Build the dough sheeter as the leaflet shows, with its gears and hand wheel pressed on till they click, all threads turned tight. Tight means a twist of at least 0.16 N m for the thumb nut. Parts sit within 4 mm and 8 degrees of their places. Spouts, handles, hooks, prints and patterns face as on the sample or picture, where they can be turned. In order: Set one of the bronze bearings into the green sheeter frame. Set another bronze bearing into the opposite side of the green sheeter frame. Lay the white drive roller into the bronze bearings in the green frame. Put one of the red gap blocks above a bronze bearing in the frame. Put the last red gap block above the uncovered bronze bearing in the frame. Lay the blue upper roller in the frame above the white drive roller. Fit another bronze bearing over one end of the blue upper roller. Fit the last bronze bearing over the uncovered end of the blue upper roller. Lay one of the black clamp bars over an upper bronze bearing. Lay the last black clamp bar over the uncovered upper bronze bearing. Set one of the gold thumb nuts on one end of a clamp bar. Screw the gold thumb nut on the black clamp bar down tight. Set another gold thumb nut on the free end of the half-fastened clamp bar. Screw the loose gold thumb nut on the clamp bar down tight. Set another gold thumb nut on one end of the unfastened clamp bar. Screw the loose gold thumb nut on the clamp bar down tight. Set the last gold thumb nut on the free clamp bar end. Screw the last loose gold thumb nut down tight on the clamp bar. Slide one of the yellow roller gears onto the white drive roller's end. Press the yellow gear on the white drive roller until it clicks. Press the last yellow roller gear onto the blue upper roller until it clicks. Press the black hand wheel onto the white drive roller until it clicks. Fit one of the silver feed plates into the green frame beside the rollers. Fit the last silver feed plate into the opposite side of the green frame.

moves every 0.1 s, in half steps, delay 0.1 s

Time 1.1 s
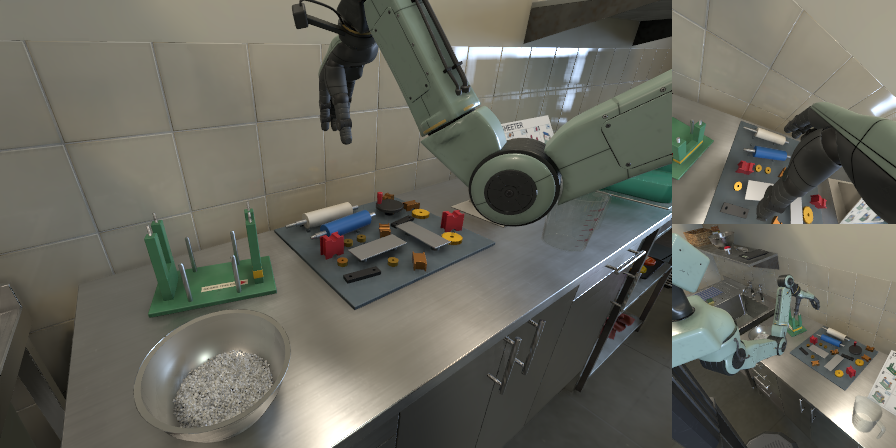C527 R502531411500600500475500597115t519487648i527625649m505626650r484626645e561538353

hold
R504500496503500500500
R510502487507500501500
R523502470513500504500
R540502455520500505500
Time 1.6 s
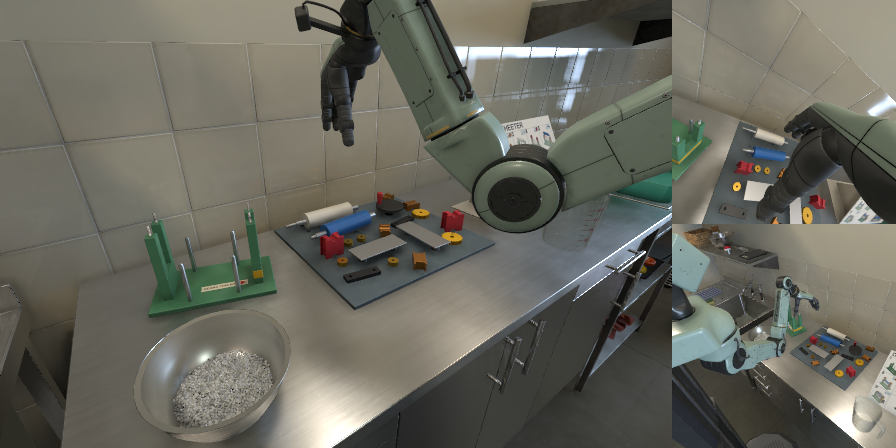C527 R504531410499600504475496597115t519487648i527625649m505626650r484626645e562540351

R549502450523500505500
R554500452523500505500
R546498460516500504500
R530498476510500501500
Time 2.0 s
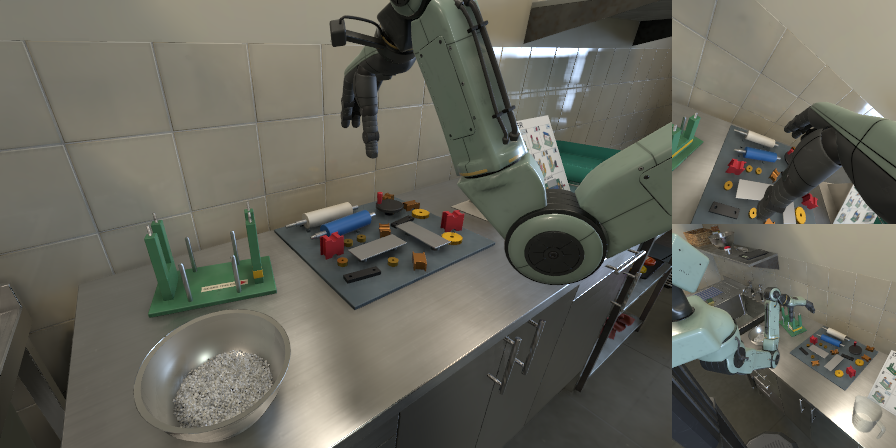C527 R514531400494598521476479595115t519487648i527625649m505626650r484626645e570552340

R515500490
hold
hold
R500500500500500500500
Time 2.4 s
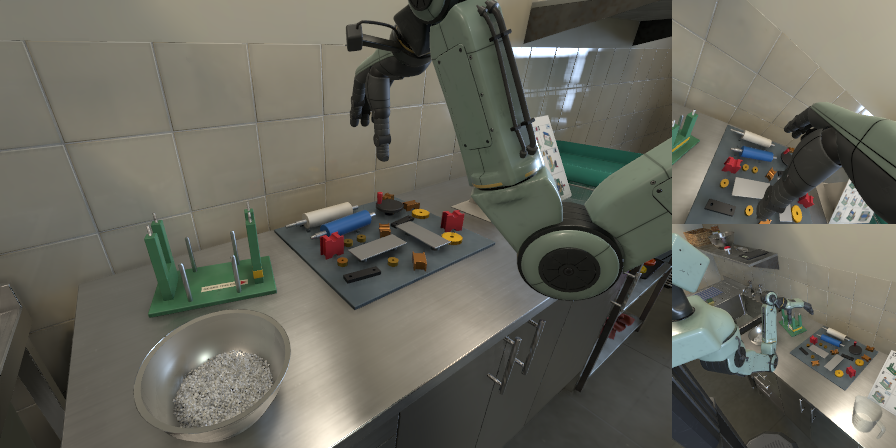C527 R517530398494597523476476594115t519487648i527625649m505626650r484626645e573555337

hold
hold
B498500503
B495500509
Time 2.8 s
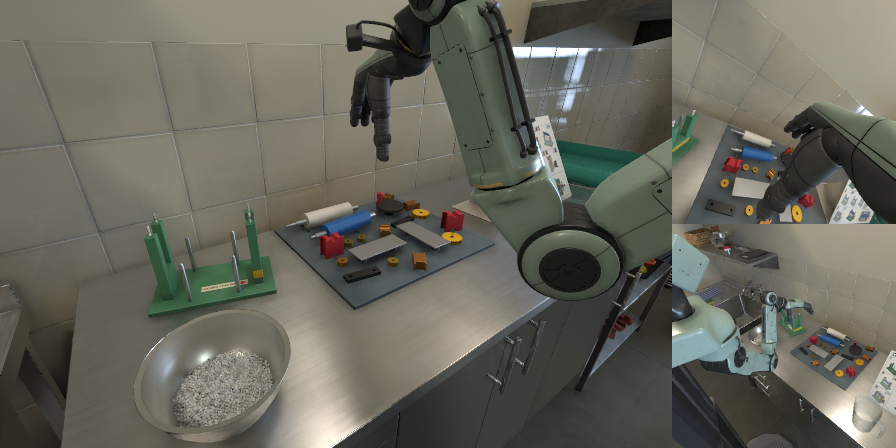C527 R517530398494597524476476594115t519487648i527625649m505626650r484626645e573555337

B489500519
B484500529
R500498492 B479499538
B474499545
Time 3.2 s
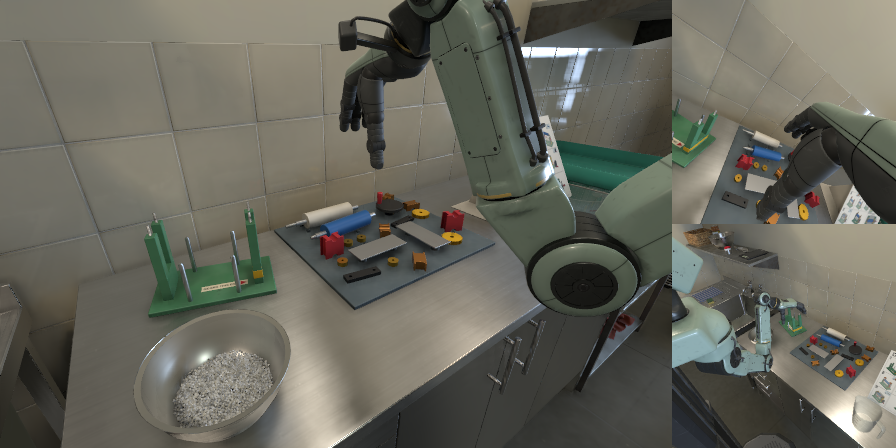C527 R511531385492597523470476592115t519487648i527625649m505626650r484626645e572555329

B470499550
R500498497 B468498555
B465498561
B464498562
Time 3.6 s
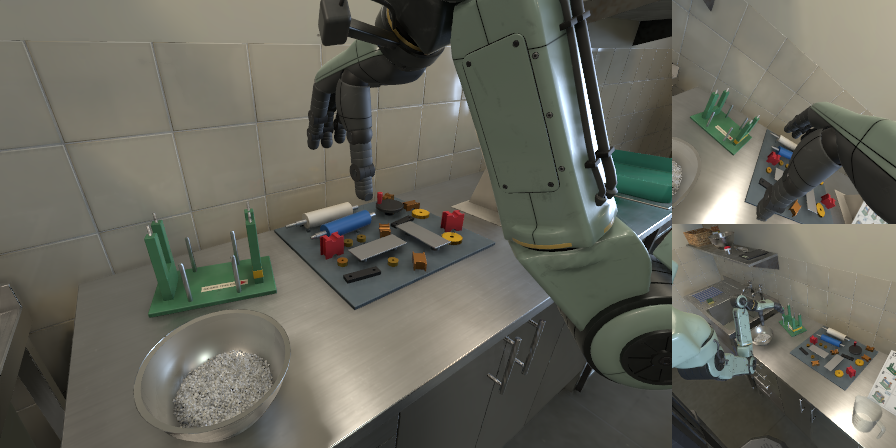C527 R502531350489597521455476586115t519487648i527625649m505626650r484626645e570555307

B463498563
B463498564
B464498562
B466498559
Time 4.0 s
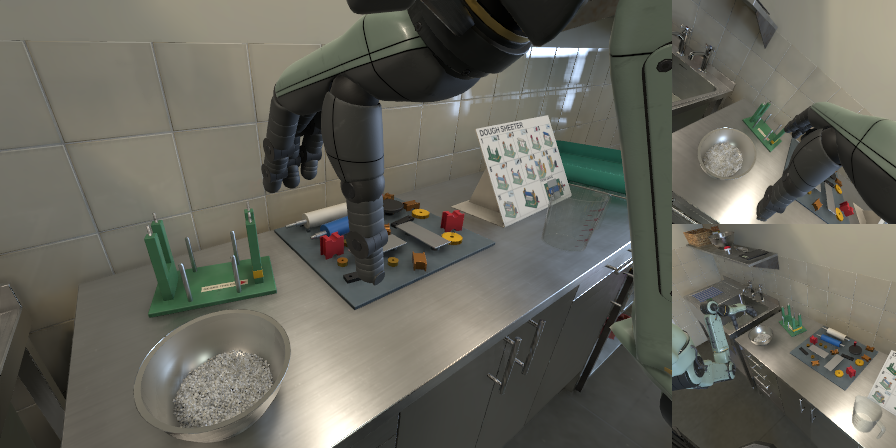C527 R498530308485597519439476576115t519487648i527625649m505626650r484626645e573555279

B468498554
B471498548
B476499541
B480499533
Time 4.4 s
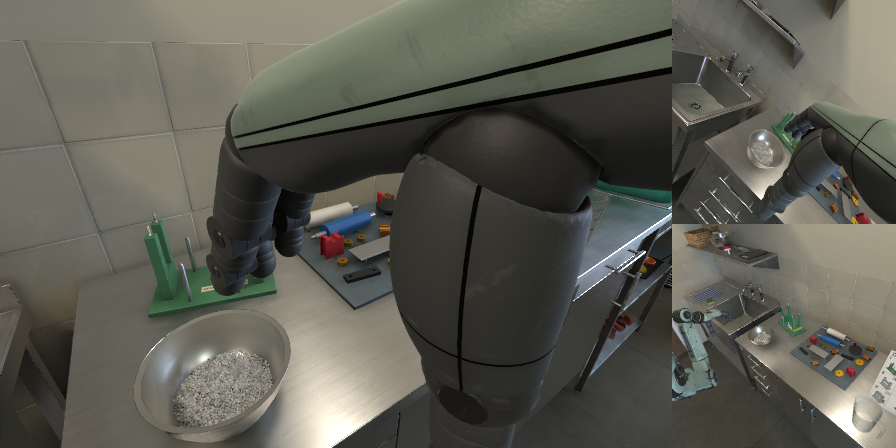C527 R502530272482597516428475565115t519487648i527625649m505626650r484626645e581555255

R499502506 B485499526
B490499517
R499500504 B496500507
B503500502
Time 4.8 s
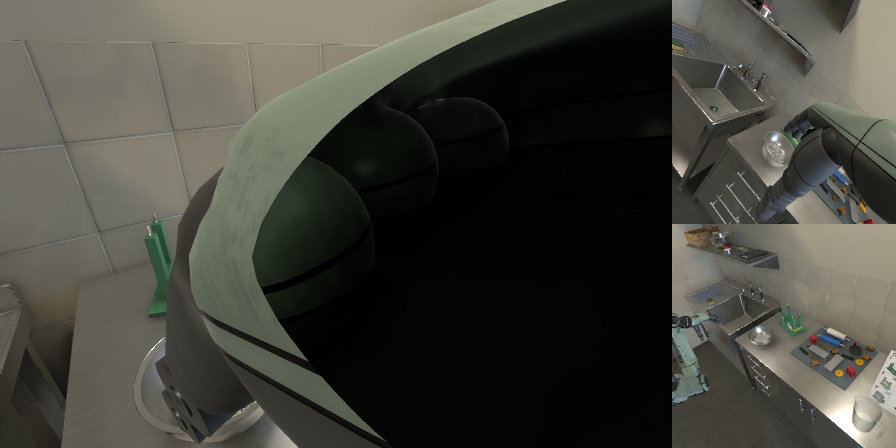C527 R505530258481597515424475560115t519487648i527625649m505626650r484626645e586555245

B512500501
R497502505 B522500501
B531500502
B539500503
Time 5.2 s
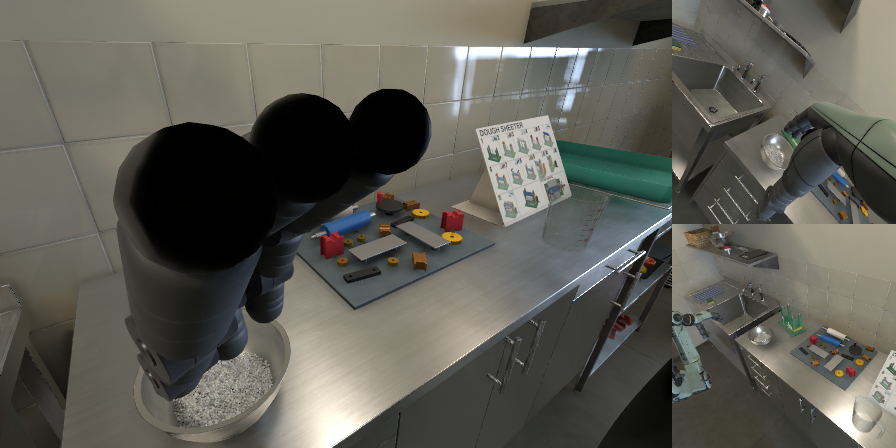C527 R500530263480597515424475560115t519487648i527625649m505626650r484626645e582555248

B546500503
B552500502
B556500502
B558500502
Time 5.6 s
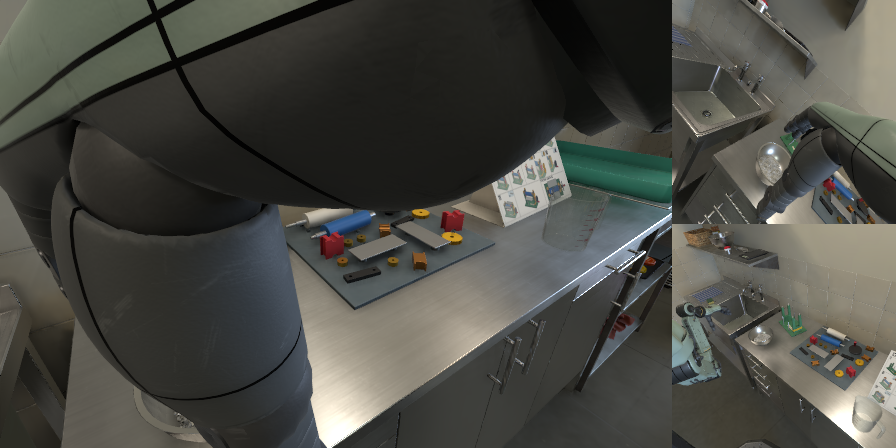C527 R483530275481597515423475560115t519487648i527625649m505626650r484626645e567555260

B559500502
B559500501
B556500501
B552500501
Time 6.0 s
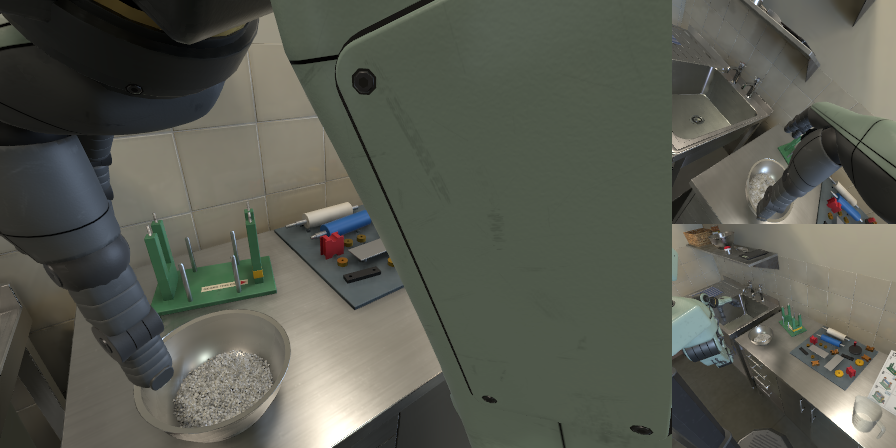C527 R462531291481597515423476559115t519487648i527625649m505626650r484626645e546555275

B546500501
B539500501
B531500501
B522500500
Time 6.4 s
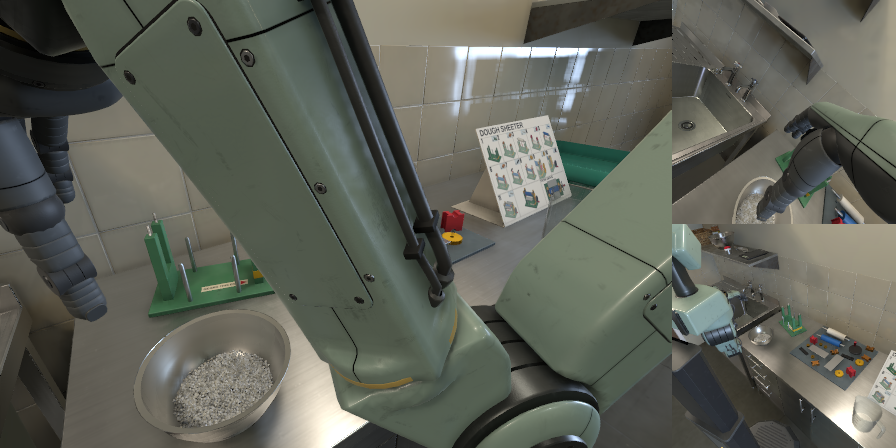C527 R447531302481597515423476559115t519487648i527625649m505626650r484626645e530555288

B513500500
hold
hold
hold
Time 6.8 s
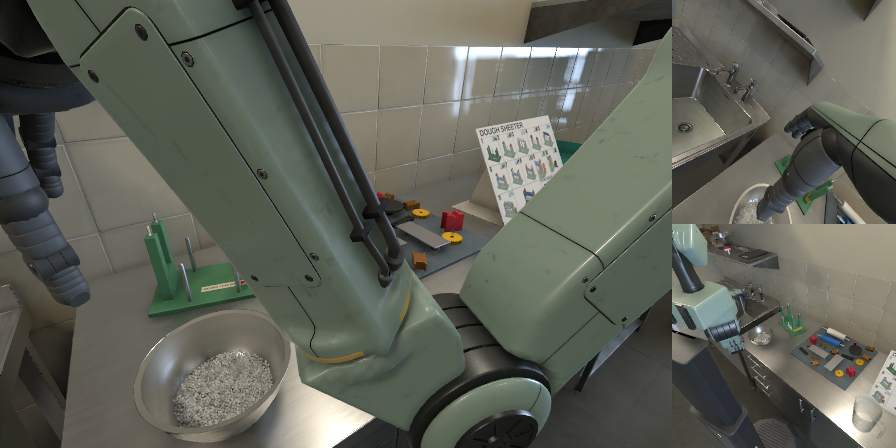C527 R443531304481597514423476559115t519487648i527625649m505626650r484626645e524555291

hold
hold
hold
hold
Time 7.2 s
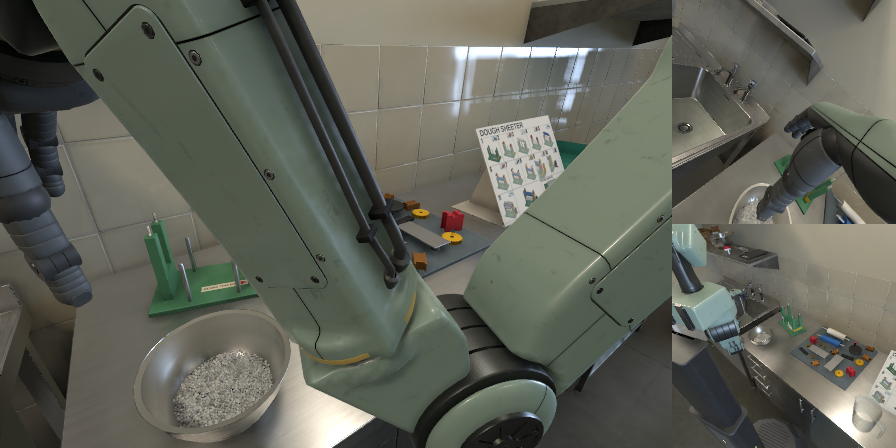C527 R443531305481597515423476559115t519487648i527625649m505626650r484626645e525555291

hold
R499502508502500498500t500501500i500499500m500499500r500499500
R495508523501498494500t500504501i500496501m500495500r500496500
R490514544502496490500t500507501i500493501m500492500r500492500
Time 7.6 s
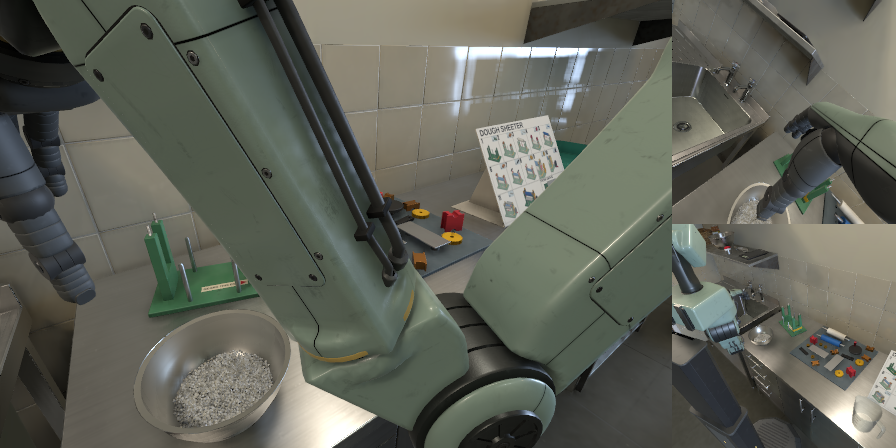C527 R443531306482597515422476558115t519488648i527624649m505625650r484626645e525555292

R487520565504494485500t500510501i500491501m500490500r500490500
R487528587503492481500t500511500i500490500m500490500r500489500
R489532605503490479500t500511500i500490500m500489500r500489500
R497532616503488479500t500511500i500490500m500489500r500489500
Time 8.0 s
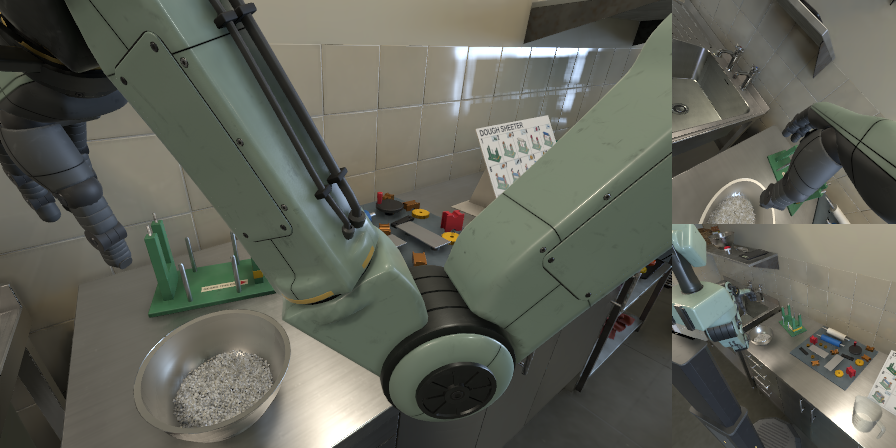C527 R441536322494598517417485554094t520500649i527612650m505613650r484613645e522554300

R504532621503486479500t500511500i500490500m500489500r500489500
R512532620501486480500t500511500i500490500m500489500r500489500
R517532619499488480500t500510500i500490500m500489500r500489500
R525532618497488482500t500510500i500490500m500489500r500489500
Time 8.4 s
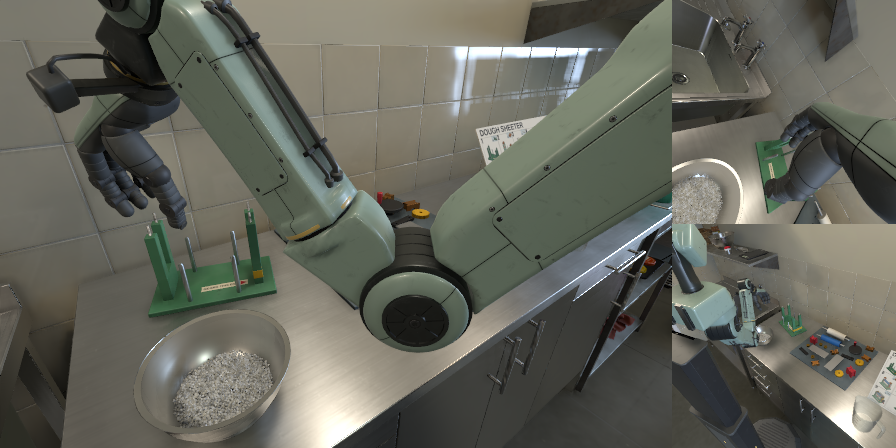C527 R443544348508598518410499545067t520513649i527600650m505599650r484599645e521553316

R531530617496488484500t500510500i500490500m500489500r500489500
R537528616494488487500t500509500i500489500m500489500r500490500
R545526615494488489500t500509500i500494500m500495500r500495500
R551528610493486491500t500503500i500494500m500496500r500496500
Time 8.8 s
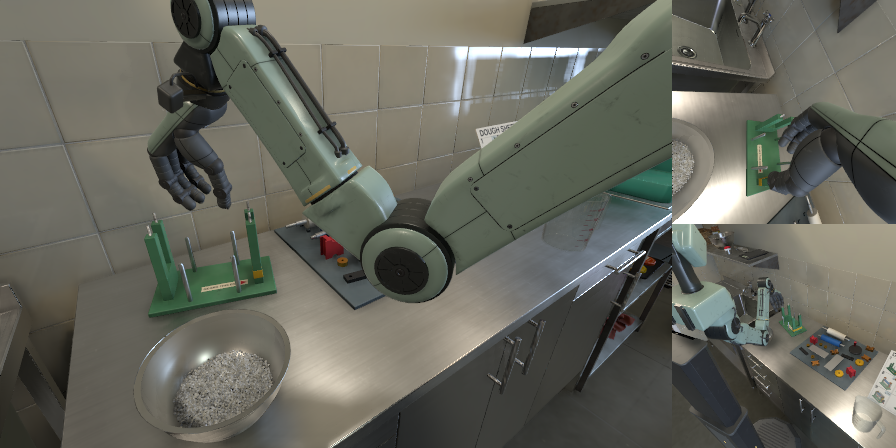C527 R451550374519597515407512535042t520525649i527587650m505585650r484586645e524551331

R554530607493486491500t500503500
R560532604493488493500t500502499i500496499
R565532602491488495500t500508498i500495498m500497499
R569534599492488497500t500501500i500501500m500499500
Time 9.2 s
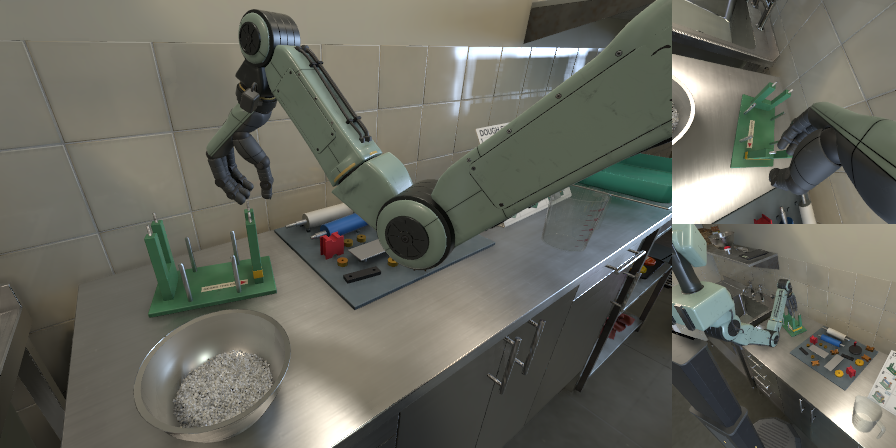C527 R463557397524597511405520525034t520529648i527582650m505583650r484583645e530550346

R573536594492488499500m500501500
R580540589490490499500i500503501m500501500
R583540585490490501500m500501500
R587542580490490503500
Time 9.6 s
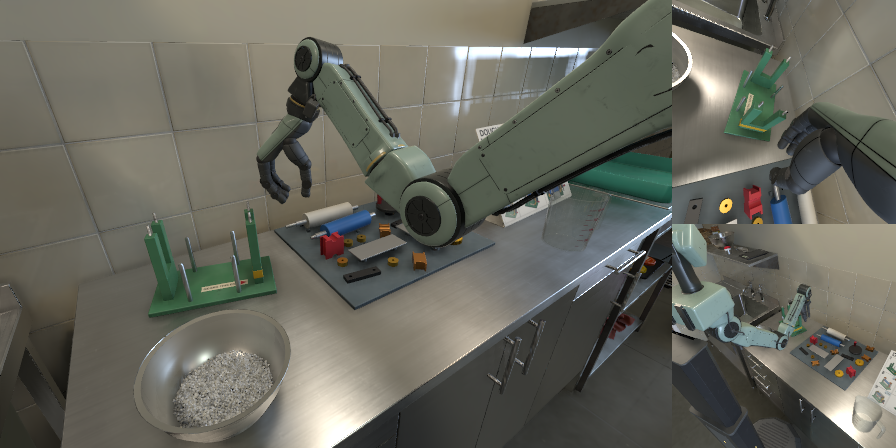C527 R480566418524597506404523514034t520530649i527583650m505583650r484583645e540549358

R588546576491492505500
R593548571491494509500
R596550565494494511500
R598554558494494511500
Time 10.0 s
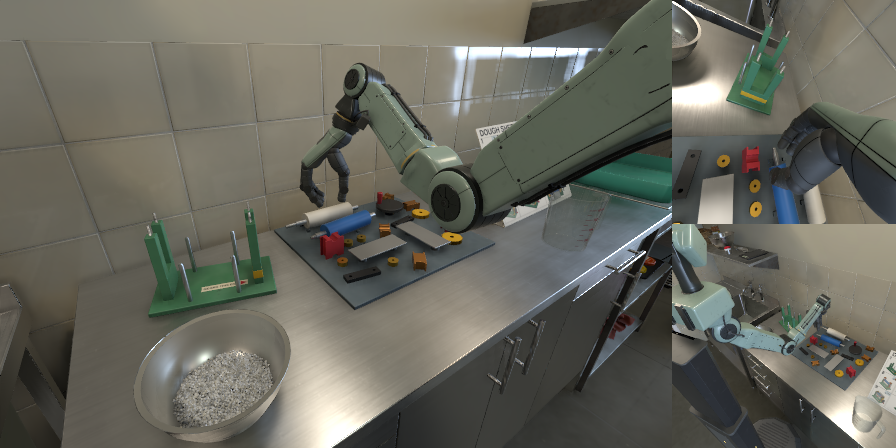C527 R500576434518598500402518507034t520530649i527583650m505583650r484583645e553549366

R599556554494496513500
R600556546494500515500
R597556538494502515500
R581548529496502513500
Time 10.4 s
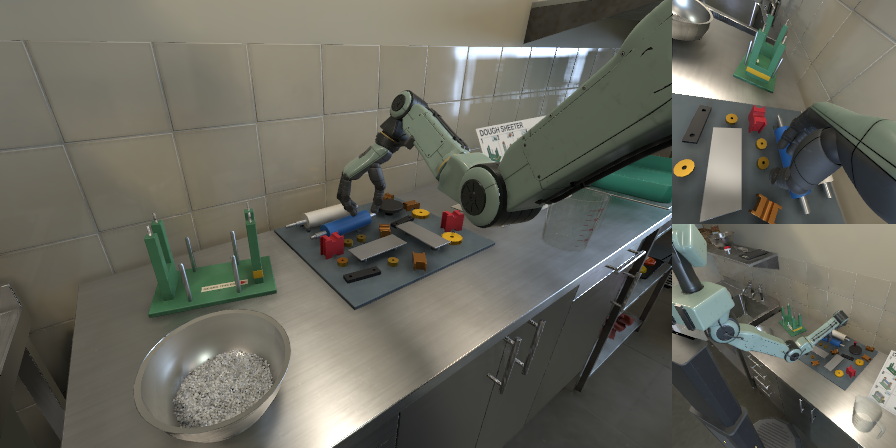C527 R522589445507600495400508504034t520530649i527583650m505583650r484583645e567550371

R563540519499502510500
R542528512501502506500
R525516506501502504500
R512506502
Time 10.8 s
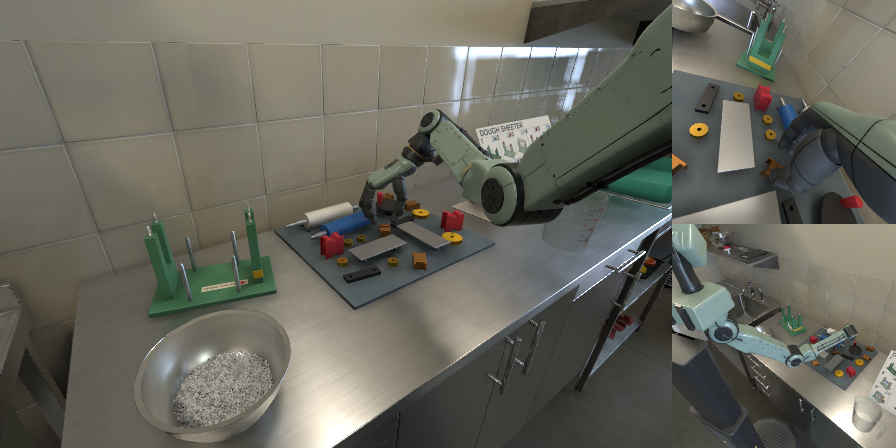C527 R534597449500600493400500505034t520530649i527583650m505583650r484583645e576550372

R504502499500500500500
hold
hold
R498506500
R496516499
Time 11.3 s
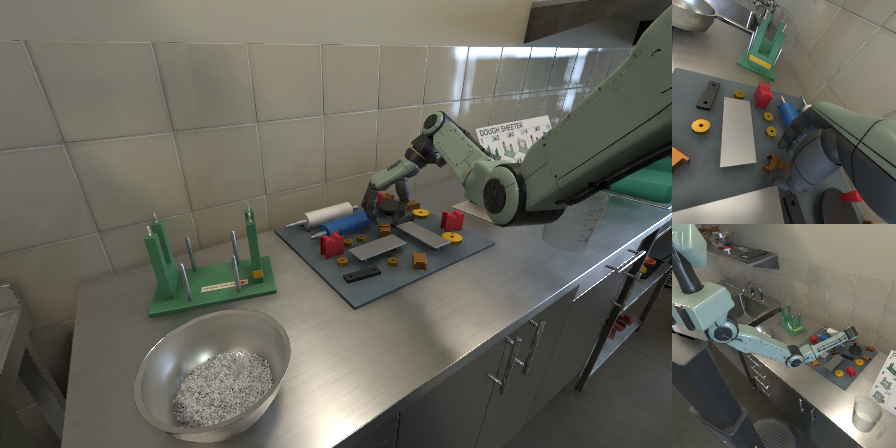C527 R535597449499600493400500505034t520530649i527583650m505583650r484583645e577551372

R498526498
R498530500
R500526500
R500518500
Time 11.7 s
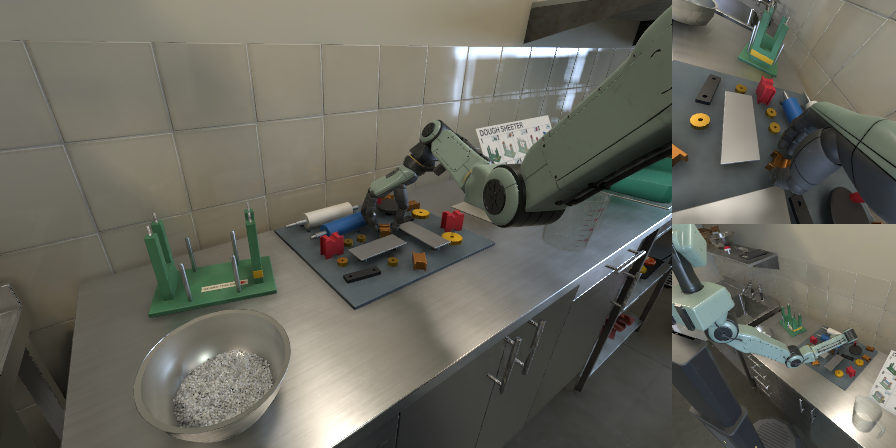C527 R534603449499600493400500505034t520530649i527583650m505583650r484583645e577551372

hold
hold
Rt500502500i500498500m500499500r500498500
Rt500505500i500494500m500495500r500495500
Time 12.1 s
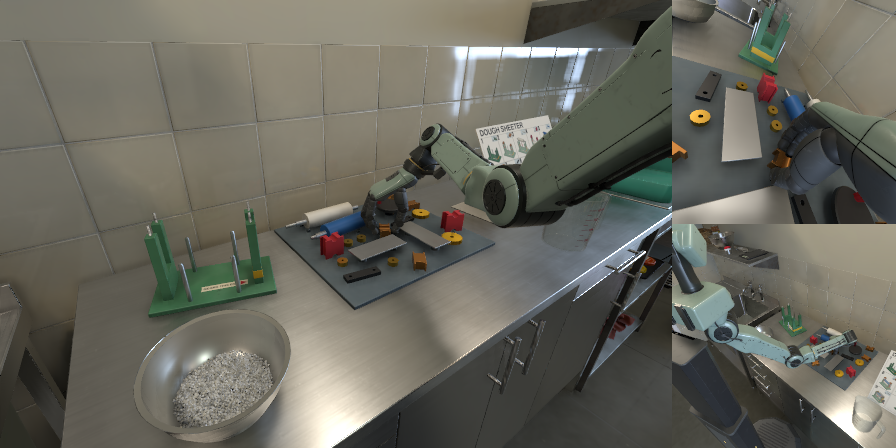C527 R534605449499600493400500505034t520530649i527583650m505583650r484583645e577551372

Rt500505500
Rt500505500i500494500m500495500r500495500
Rt500501500i500499500m500501500r500496500
Rt501514496i500491497m500497499r500495500
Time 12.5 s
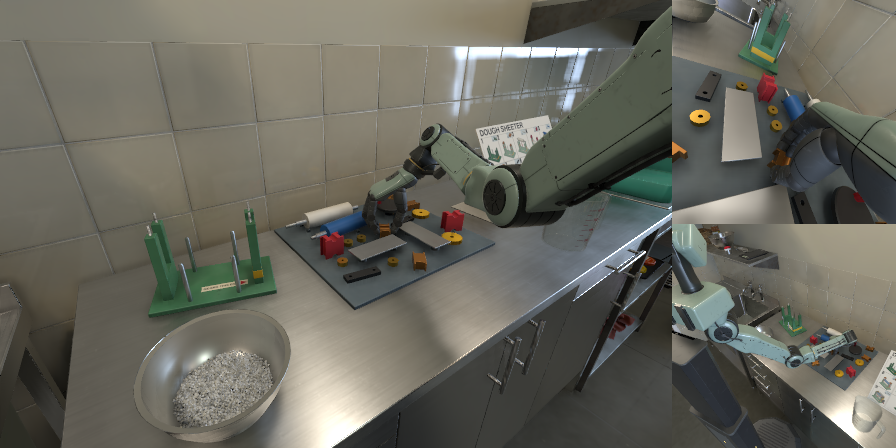C527 R534605449499600493400500505026t520533649i527578651m505578650r484578646e577551372

Rt503528490i500484494m500494497r500496499
Rt503533487i500481493m500491497r500495498
Rt502530489m500494498r500494498
Ri499479493m500493498r500495498
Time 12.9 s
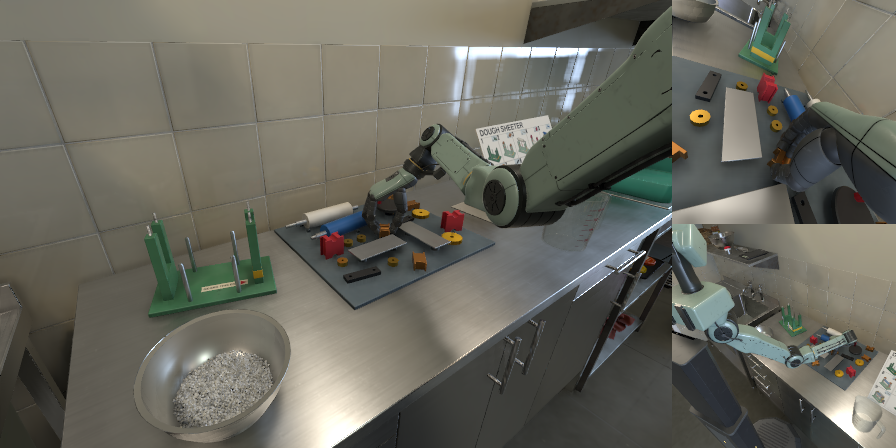C527 R534605449499600493400500505022t521536648i528578650m505576649r484576645e577551372

Ri499480494m500494498
Rt501527490i499481494m500495498r501496499
Rt501525492i499482495
Rt500522493i499484495m501496499r501497499
R500492498t500521493m501497499
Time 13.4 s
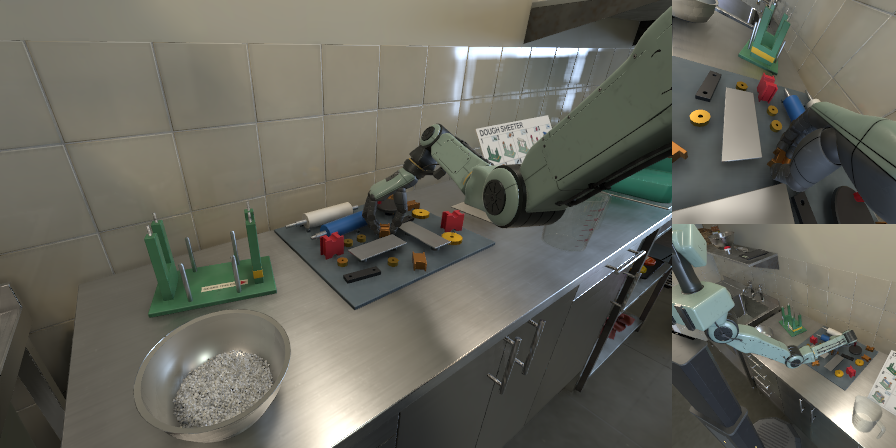C527 R534605449499600493400500505022t521536648i527578650m505576649r484576646e577551372

R498480498t500520494i500485495
R496460499t499519494m500498499
R488446498500498500500i500486496
R454440491500494500500
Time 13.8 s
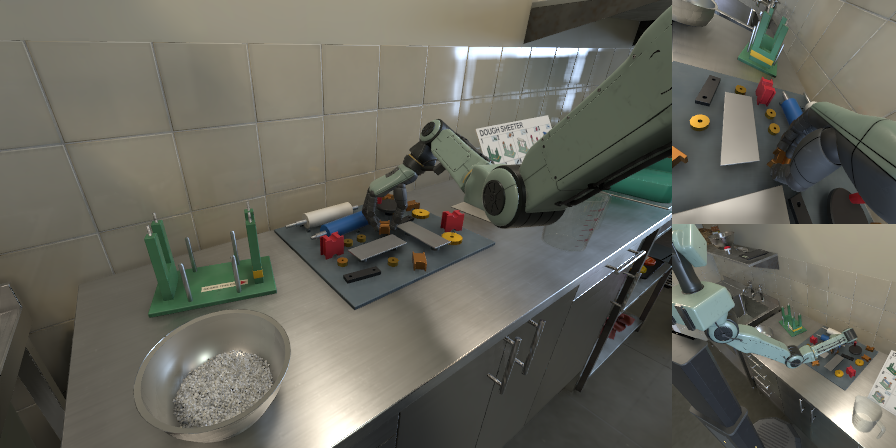C527 R534600449499600493400500505022t520535648i527578650m506576649r484576646e577551372

R420442481500490498500
R401442474500488498500
R394440469500488500500t500521493i500485495
R395438461498488500500
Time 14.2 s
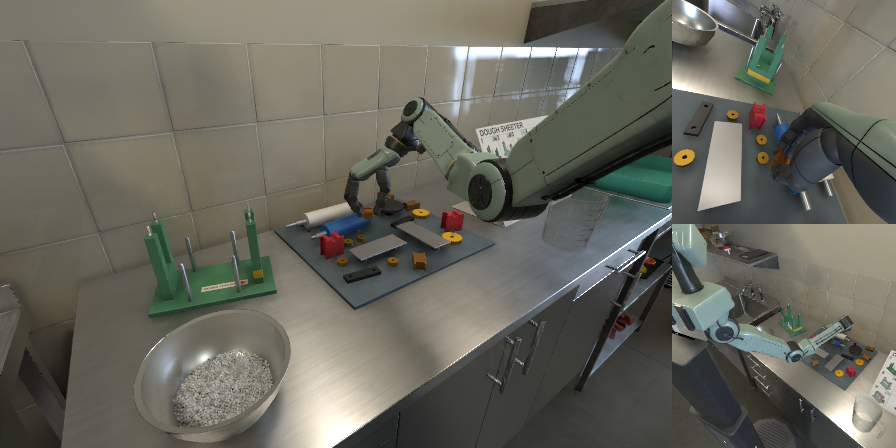C527 R519588446501600493400501499022t520535648i527578650m506576649r484576646e569548373

R399436456498488500500
R402438450500488502500
R403438446500488502500t500523493i500484495m500497499
R406438441500488500500
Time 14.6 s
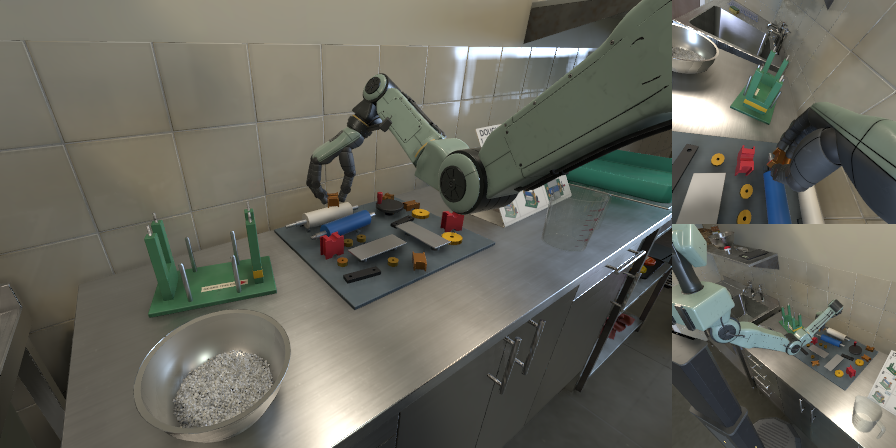C527 R496574436501600493401501490022t520535648i527578650m506576649r484576646e557545373

R410440436500488500500
R413440432500490502500
R417440427498490502500
R420440423498488502500
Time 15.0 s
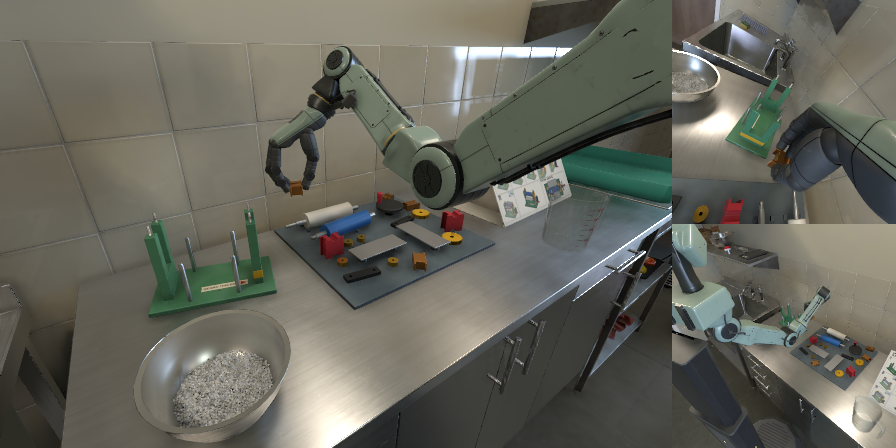C527 R476561422502600494402501481022t520535648i528577650m506576649r484577646e545541371

R426450422500488500500
R439492432500492500500
R456534448498494502500
R475556469498496502500
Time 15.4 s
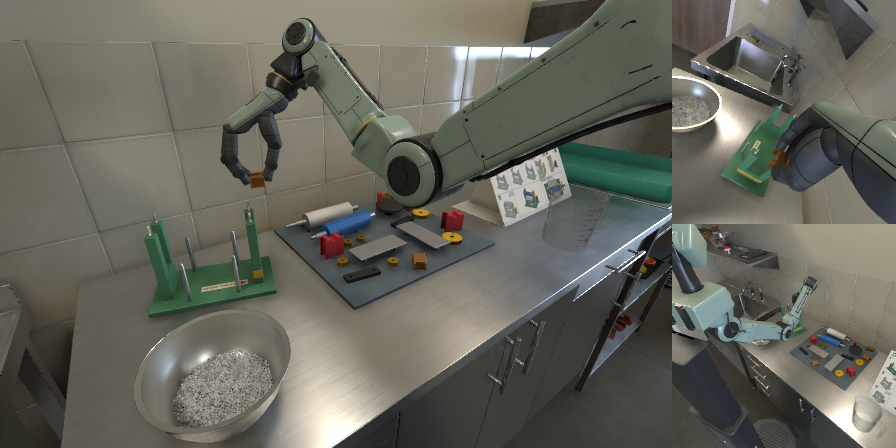C527 R460553406503600494404501473022t520535648i528577650m506576649r484577646e534538366

R490554487
R497542496
R502528498
R502512500
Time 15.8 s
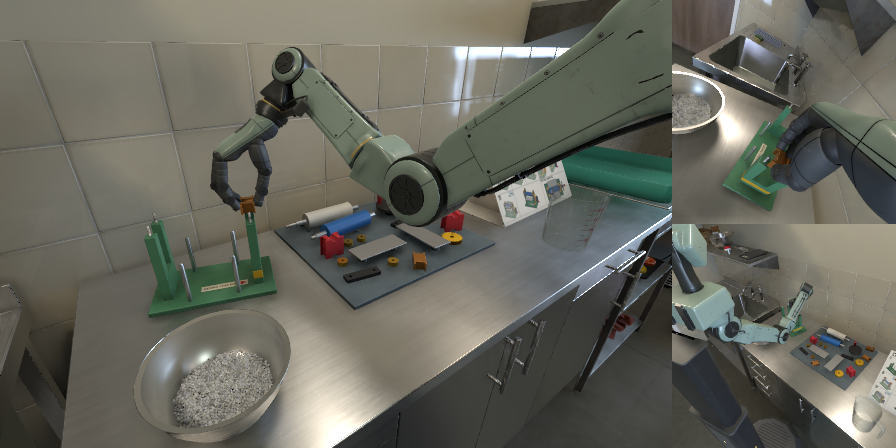C527 R456564401502600493404500471022t520535648i528577650m506576649r484577646e535543361

Rt501522493i499485495
R500498500
hold
hold
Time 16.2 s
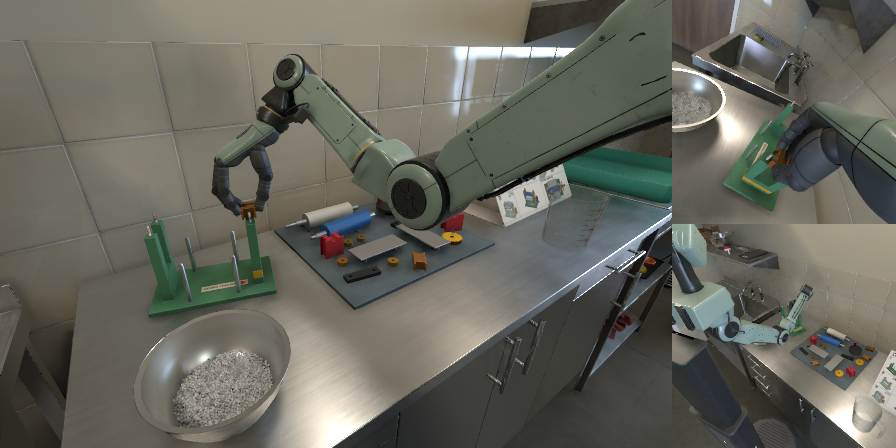C527 R456566401502600493404500471022t520535648i527577650m506576649r484577646e536544361

R500500500502496500500
R500500500502492500500
R500504500502492500500
R500510502502494502500
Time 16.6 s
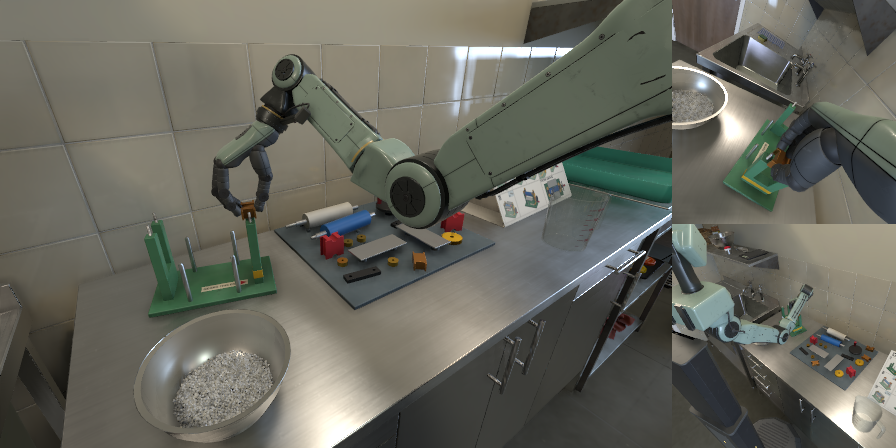C527 R456566401502600494405500468022t520535648i527577650m506576649r484577646e535543361

R500514500
R500520500500500500500
R500530500
R500540500
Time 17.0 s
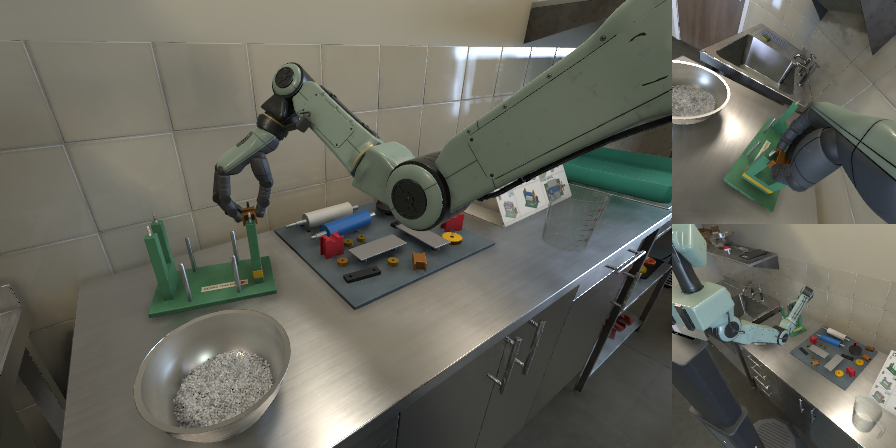C527 R456570402502600495406500466022t520535648i527577650m506576648r484576646e536544360

R500550500
R500554500
R500550500
R500544500
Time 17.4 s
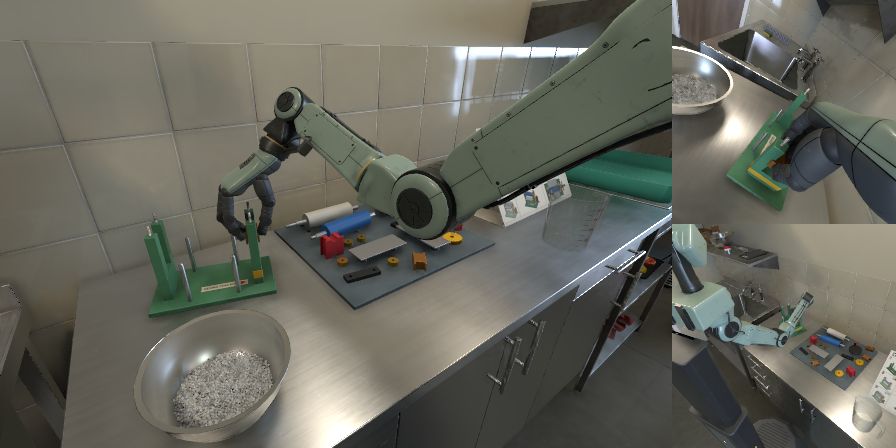C527 R456582402502600494406500466022t520535648i527577650m505576648r484576645e537547358

R500534500
R500524500
R500516500
R500514500
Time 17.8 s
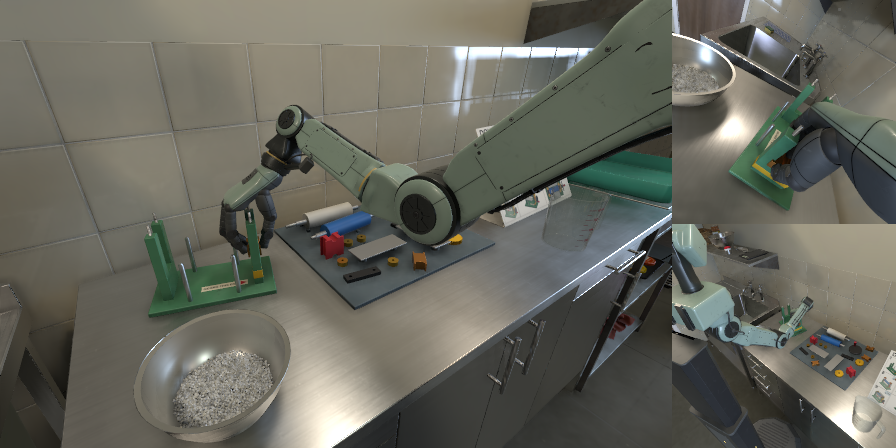C527 R456589402502600495406500466022t520535648i527577650m505576648r484576645e538548357

R500508500t501523493i500484495m500498500r500495498
hold
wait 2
Rt500512497i500492498m500499500r500498499
Rt500501500i499500500m500500499r501500500
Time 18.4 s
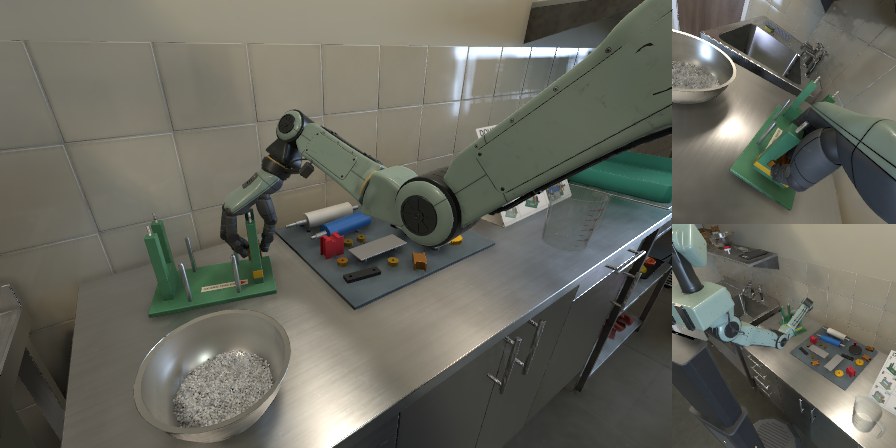C527 R456590402502600495406500466022t520535648i527577650m505576649r484576645e539549357

Rt500499500i500501500m500501500r500501500
hold
Rt500500499i500501500m500502501r500501500
Rt500500499m500502500r500502500
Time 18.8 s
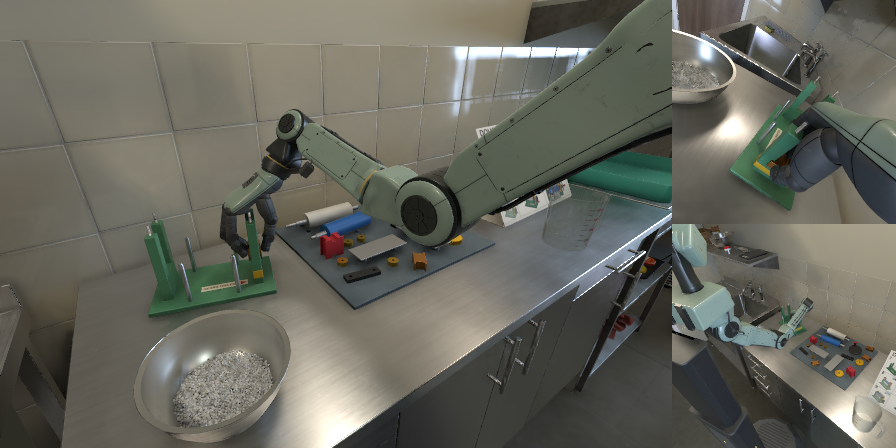C527 R456590402502600495406500466026t520533649i527579650m505576649r484577645e539549357

Rt500496500i500505500m500505500r500505500
Rt500495500m500505500r500506500
Ri500503500m500504501r500505500
Rt499499501m500502501
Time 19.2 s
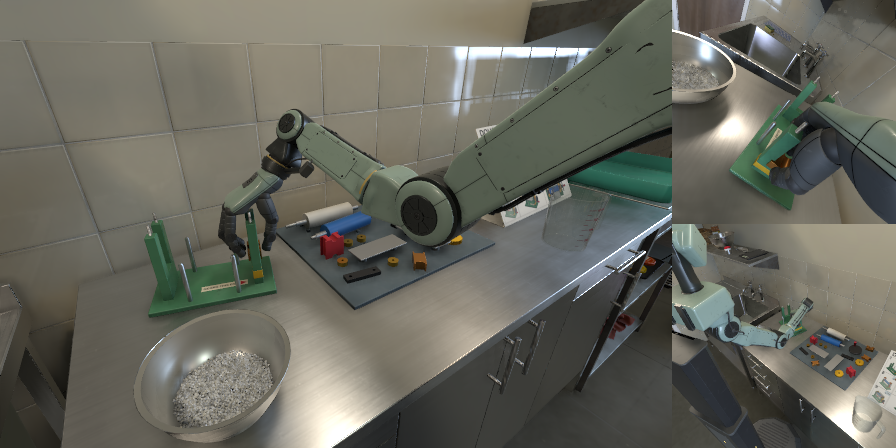C527 R456590402502600495406500466034t520529648i527584650m505582649r484582645e539549357

hold
Rt500501500m500501500
hold
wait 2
R500494500
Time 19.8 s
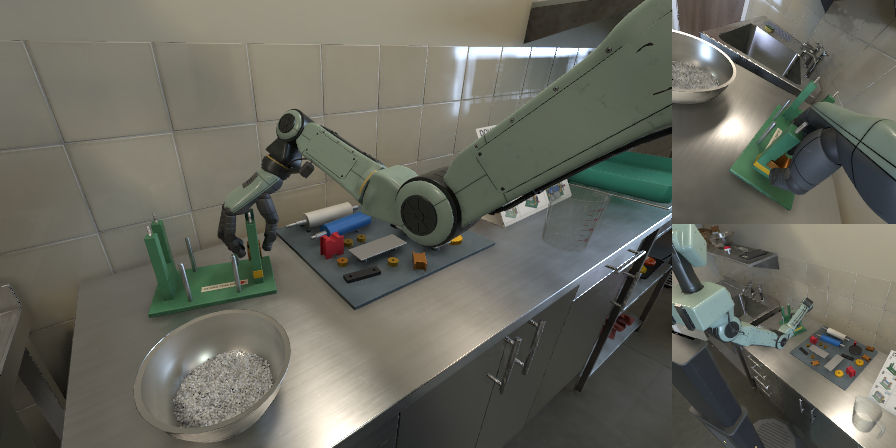C527 R456590402502600495406500466035t520529649i527584650m505584650r484584645e539549357

R500484500
R500470500
R500458498
R500442500
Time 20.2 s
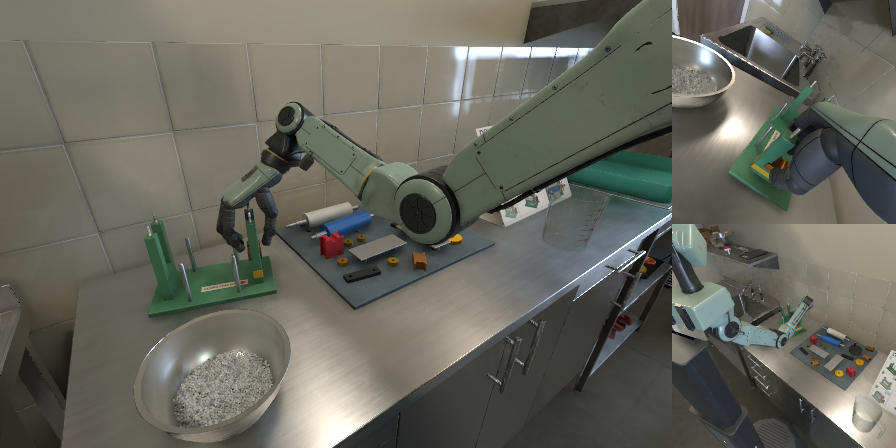C527 R456586402502600495406500466035t520529649i527584650m505584650r484584645e538548357

R500434500
R500436500
R500448500
R500464500
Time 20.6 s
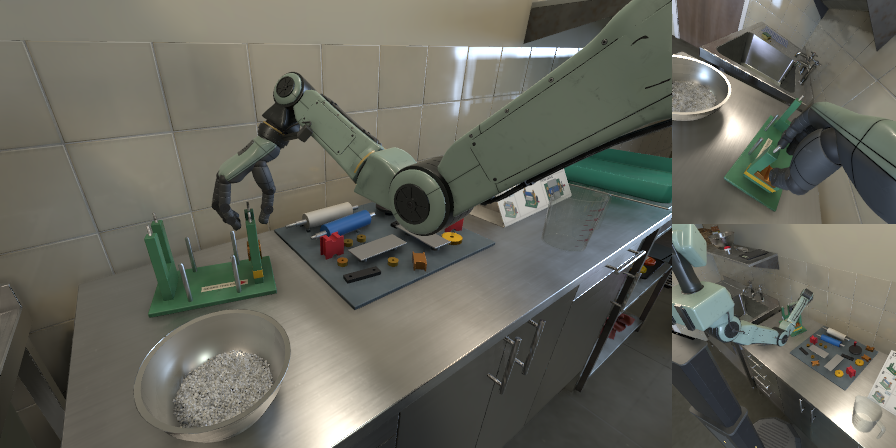C527 R456572402502600495406500466035t520529649i527584650m505584650r484584645e536545359

R500478500
hold
hold
R500500500
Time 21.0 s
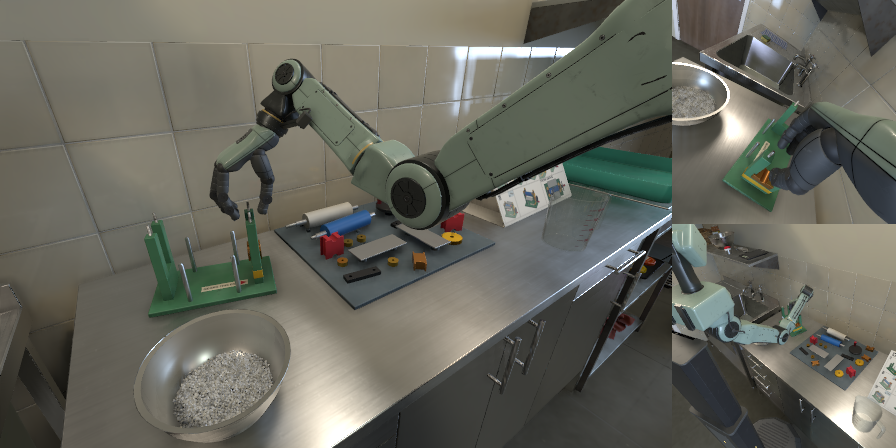C527 R456568402502600495406500466035t520529649i527584650m505584650r484584645e535544361

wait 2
R500498500
Re496506503
Re495512505
Re495516505
Re493516507
